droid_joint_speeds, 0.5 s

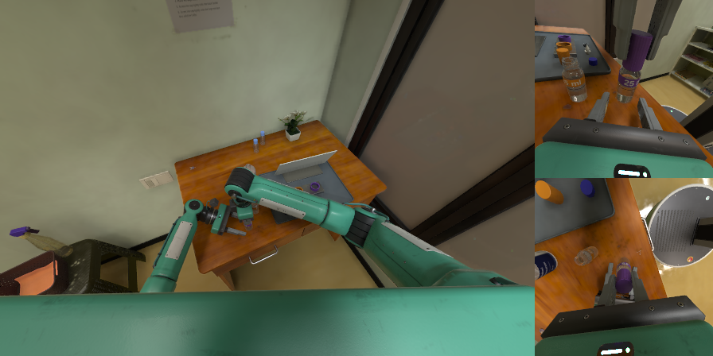R joints 43 6 -70 94 -137 103 154, 465 69 117, 0 -1 -100, -98 -18 0, 27. L joints 7 10 -9 78 81 -91 82, 468 84 30, -17 -93 -33, -98 19 -1, 53. Torso joints 724. Base. Head -1 52. Camera 130 -1 775, 62 -1 -79, -2 -100 0

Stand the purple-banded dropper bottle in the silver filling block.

[0.15, 0.22, 0.17, 0.14, 0.21, 0.11, -0.23, 0.81, 0.10, 0.07, 0.13, -0.06, 0.07, 0.01, 0.06, 0.52, 0.000, 0.000, 0.000, 0.000, 0.00, 0.00]
